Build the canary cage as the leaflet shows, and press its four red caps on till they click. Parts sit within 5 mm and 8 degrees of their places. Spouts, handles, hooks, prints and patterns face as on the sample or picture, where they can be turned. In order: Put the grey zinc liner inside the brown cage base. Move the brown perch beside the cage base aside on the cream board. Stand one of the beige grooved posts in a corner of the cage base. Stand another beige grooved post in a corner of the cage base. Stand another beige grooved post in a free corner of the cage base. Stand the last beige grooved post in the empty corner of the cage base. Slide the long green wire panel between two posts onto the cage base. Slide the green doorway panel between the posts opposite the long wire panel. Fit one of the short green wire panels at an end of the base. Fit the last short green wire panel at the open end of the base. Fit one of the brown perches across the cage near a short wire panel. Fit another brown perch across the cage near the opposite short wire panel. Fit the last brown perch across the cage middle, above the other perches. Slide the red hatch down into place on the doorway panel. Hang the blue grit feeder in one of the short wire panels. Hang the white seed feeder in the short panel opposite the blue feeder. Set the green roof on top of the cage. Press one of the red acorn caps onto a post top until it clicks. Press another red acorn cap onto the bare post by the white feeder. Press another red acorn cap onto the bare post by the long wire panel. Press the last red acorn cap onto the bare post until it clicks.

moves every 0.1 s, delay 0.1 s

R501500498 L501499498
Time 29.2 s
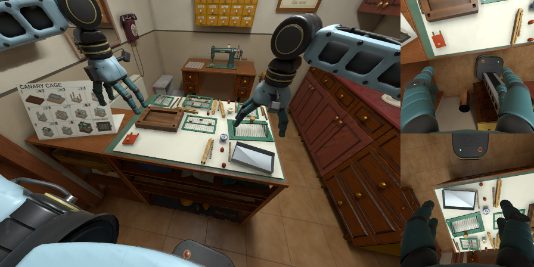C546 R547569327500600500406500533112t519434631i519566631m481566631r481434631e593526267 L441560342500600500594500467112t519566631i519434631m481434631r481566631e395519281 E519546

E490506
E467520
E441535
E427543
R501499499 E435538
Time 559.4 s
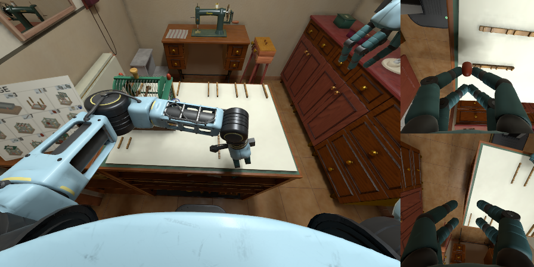C557 R615553347500600500401500484032t519476631i519524631m481524631r481476631e610526276 L539618301531595502496499600012t518513630i519485631m481496631r481507631e446563306 E502557

L446457539500512514500
L443459540499512513500
L441460541497513512500e471474499
L439461540496513509500
L438461539495513507500
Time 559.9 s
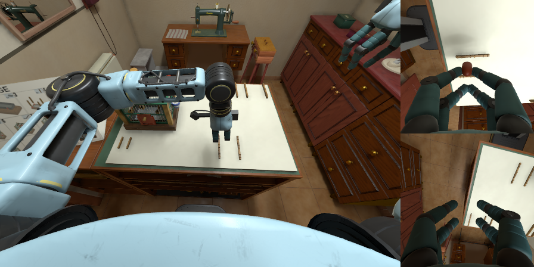C557 R615553347500600500401500484032t519476631i519524631m481524631r481476631e611526276 L519602317515599500512499599012t518513630i519485631m481496631r481507631e435552307 E502557

L437461538494513503500
L436461538494514500500
L434462536494515496500
L433463535494516492500
L432468534496517486500e463496485
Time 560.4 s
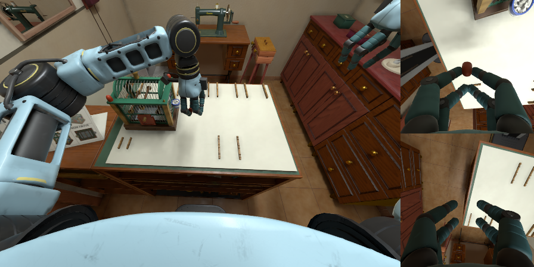C557 R615554347500600500401500484032t519476631i519524631m481524631r481476631e611527275 L495587332510599490530507595012t518514630i519485631m481496631r481507631e421547304 E502557

L435475532497517483500
L448490524499514484500
L464504515500510488500
L479510508501506493500
L489510504501503496500
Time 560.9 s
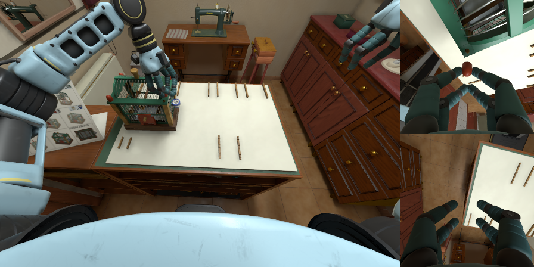C557 R615553347500600500401500484032t519476631i519524631m481524631r481476631e611526275 L473579343526595482550503587012t518514630i519485631m481496631r481507631e409548299 E502557

L495507501
hold
L498502499
hold
hold
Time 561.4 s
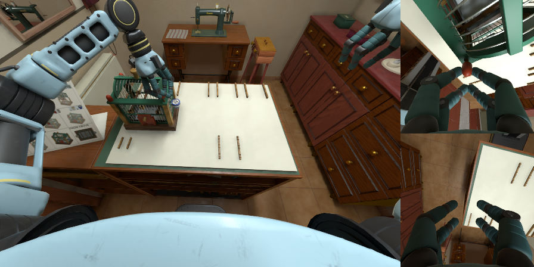C557 R615553347500600500401500484032t519476631i519524631m481524631r481476631e611526275 L470582345529594482552500585012t518514630i519485631m481496631r481507631e407550298 E502557

hold
L499500498
L499501498
L499503498
L500505497
L500505497499500500500
hold
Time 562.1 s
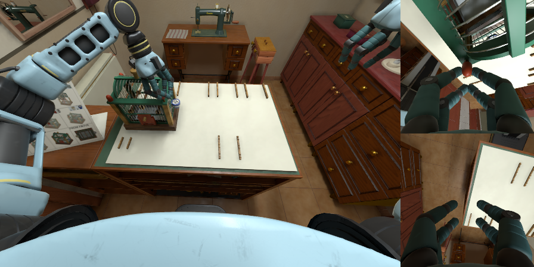C557 R615553347500600500401500484032t519476631i519524631m481524631r481476631e611526275 L470583345529594482552500585012t518514630i519485631m481496631r481507631e406550297 E502557

L500502498
L499503499
L499504499
L499506499
L499506499
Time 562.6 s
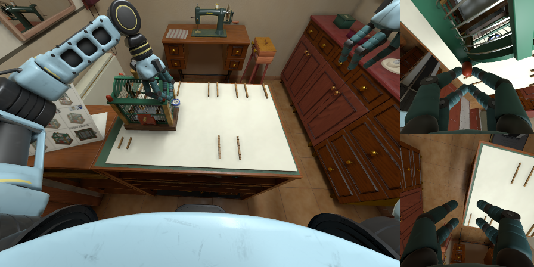C557 R615553347500600500401500484032t519476631i519524631m481524631r481476631e611526275 L470584344529594481552501585012t518514630i519485631m481496631r481507631e406551297 E502557

hold
hold
hold
L500500498
hold
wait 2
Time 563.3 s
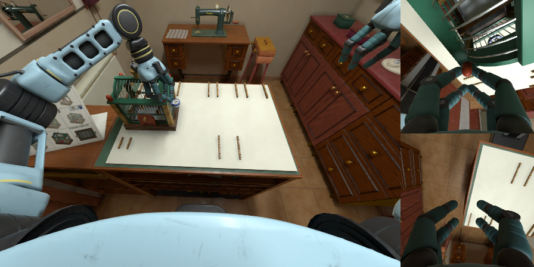C557 R615553347500600500401500484032t519476631i519524631m481524631r481476631e611526275 L471586344529594481552501585012t518514630i519485631m481496631r481507631e406552297 E502557

hold
L499502499t500485493i500526486m500526483r500475485
L499504499t500475486i500539473m500538469r500463471
L499506499t500471482i500543466m500541461r500459463
L499508499m500541461r500459463
hold
Lt501472483
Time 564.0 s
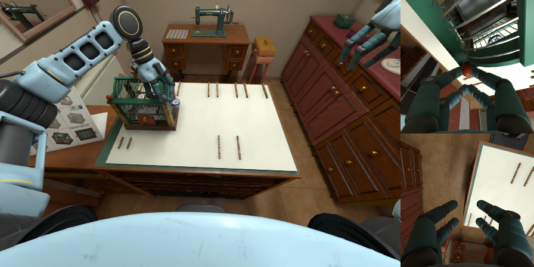C557 R615553347500600500401500484032t519476631i519524631m481524631r481476631e611527276 L471587345529594482552501585009t518512629i519487630m481497631r481506630e406552298 E502557

hold
hold
hold
hold
L498504499
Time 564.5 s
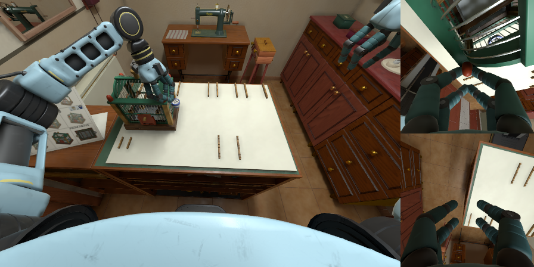C557 R615553347500600500401500484032t519476631i519524631m481524631r481476631e611527276 L470587345528594482552501585009t518512629i519487630m481497631r481506630e406552298 E502557

L498502499t500478489i500534478m500534473r500466475
L498501499t500492497i500513495m500513493r500487494
L498499499t500501500i500499500m500499500r500501500
L496493500t500503500i500497500m500497500r500503500
L493485502t500505500i500495500m500495500r500505500
L490472504t500513500i500488500m500481500r500515500
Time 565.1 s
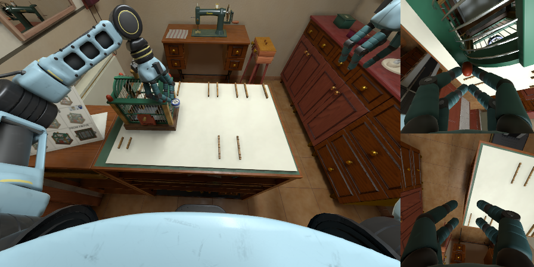C557 R615553347500600500401500484032t519476631i519524631m481524631r481476631e611526276 L470586345529594481552501585015t518515630i519484630m481494631r481509631e406552297 E502557

L487461506t500511501i500490501e506481504
Re498501503 L485454507t500505501i500495501e507477503
L484450508r500506500e509476503
L484449508e512475504
L485451507
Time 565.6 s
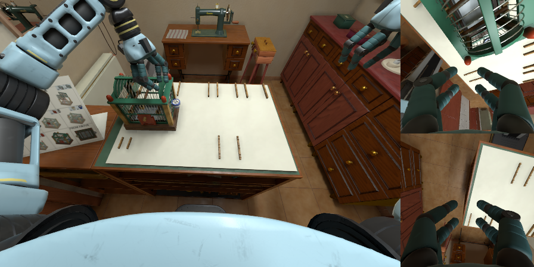C557 R615553347500600500401500484032t519476631i519524631m481524631r481476631e611527275 L465570348529594481552501585033t518525631i519475631m481477631r481523631e408545298 E502557

L488465505
L493480501
hold
hold
hold
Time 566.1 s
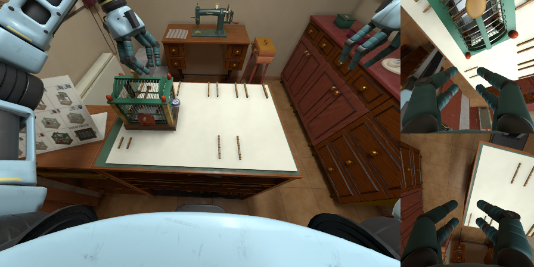C557 R615553347500600500401500484032t519476631i519524631m481524631r481476631e611527275 L462559350529594481552501585032t518524631i519476631m481476631r481524631e411539299 E502557

L499500499
L500498498t500506500i500494500m500494500r500506500
L502490491t500518500i500482500m500482500r500518500
L505481483t500523500i500477500m500477500r500523500
L507473476
L509470473e496485494
L509469472e496480493
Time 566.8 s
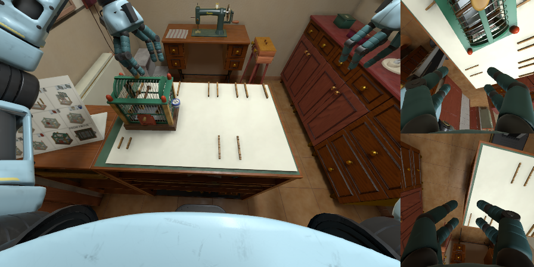C557 R615553347500600500401500484032t519476631i519524631m481524631r481476631e611527275 L463554346529594481552501585072t518545631i519457632m481457632r481544631e410537298 E502557

L509470473
L506478480
hold
hold
hold
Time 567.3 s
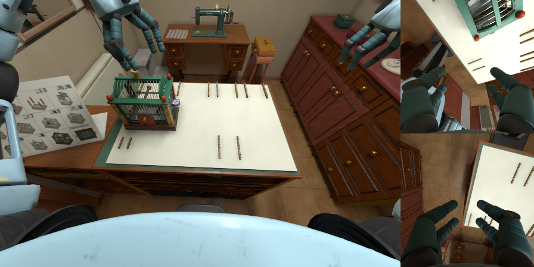C557 R615553347500600500401500484032t519476631i519524631m481524631r481476631e611527276 L466545338529594482552501585079t518548631i519452631m481453631r481548631e409532296 E502557

L499499498
hold
hold
hold
hold
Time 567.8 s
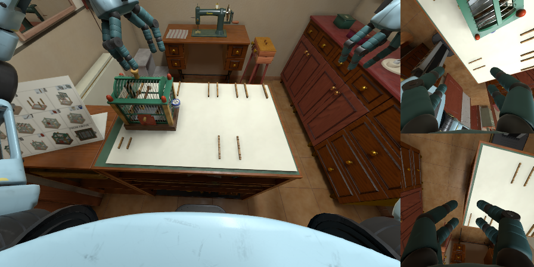C557 R615553347500600500401500484032t519476631i519524631m481524631r481476631e611527275 L466544337529594481552501585079t518548631i519452631m481453631r481548631e409531296 E502557

hold
hold
hold
hold
hold
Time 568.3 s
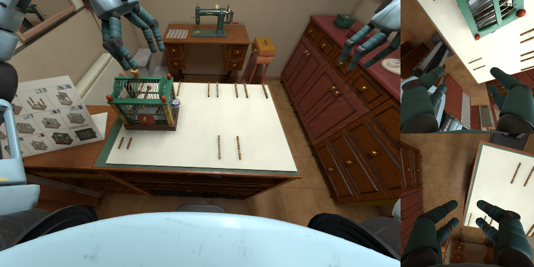C557 R615553347500600500401500484032t519476631i519524631m481524631r481476631e611527275 L466544337529594481552501585079t518548631i519452631m481453631r481548631e409532296 E502557

hold
hold
hold
hold
hold
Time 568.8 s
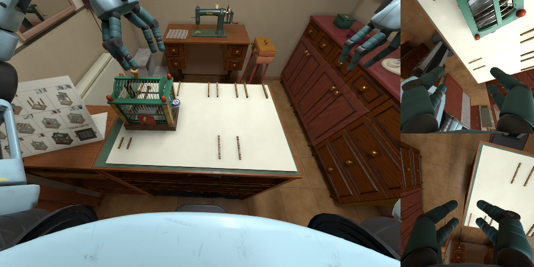C557 R615553347500600500401500484032t519476631i519524631m481524631r481476631e611527275 L466544337529594481552501585079t518548631i519452631m481453631r481548631e409532296 E502557

done
